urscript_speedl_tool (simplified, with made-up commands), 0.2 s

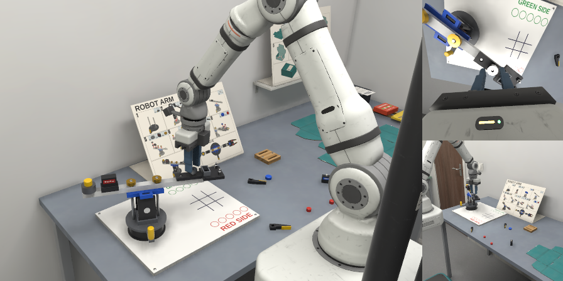R -38 613 1051, -1 100 0, 51 0 86, 31. Base. Camera 827, 1 45 89, 100 -2 0

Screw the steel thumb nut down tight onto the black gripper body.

speedl(in_tool([0.000, 0.000, 0.000, 0.00, 0.01, -2.09]), a=5)
rq_move(183)
set_base([0.000, 0.000, 0.00])
